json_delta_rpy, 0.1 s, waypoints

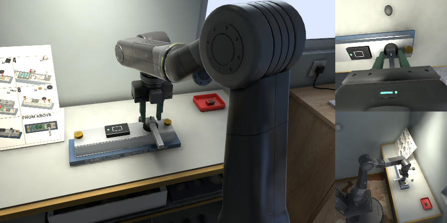R 563 72 111, 0 0 -100, 1 -100 0, 39. Base. Camera -51 255 587, 76 -29 -58, -31 -95 7

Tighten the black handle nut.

{"arm": {"position": {"x": 39.2, "y": 0.2, "z": 8.7}, "rotation": {"roll": 0.0, "pitch": 0.1, "yaw": 31.0}}, "base": {"forward": -0.1, "left": -0.4, "turn_left": 0.0}}
